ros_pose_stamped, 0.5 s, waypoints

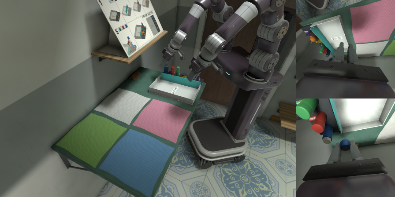R 511 -118 136, 35 -25 -90, 61 79 1, 31. L 441 188 216, 16 -34 -93, 90 44 -1, 15. Base. Camera 794 890 704, -13 -76 -64, -98 18 -1
right_pose: {position: {x: 0.5110, y: -0.1184, z: 0.1361}, orientation: {x: 0.316, y: 0.923, z: -0.065, w: 0.211}}
right_gripper: {position: 0.0306}
left_pose: {position: {x: 0.4408, y: 0.1883, z: 0.2158}, orientation: {x: 0.516, y: 0.835, z: -0.104, w: 0.161}}
left_gripper: {position: 0.0150}
base: {forward: 0.0000, left: 0.0000, turn_left: 0.000}

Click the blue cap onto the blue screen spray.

right_pose: {position: {x: 0.4722, y: -0.1635, z: 0.1332}, orientation: {x: 0.320, y: 0.926, z: -0.062, w: 0.189}}
right_gripper: {position: 0.0000}
left_pose: {position: {x: 0.4407, y: 0.1881, z: 0.2158}, orientation: {x: 0.516, y: 0.835, z: -0.103, w: 0.161}}
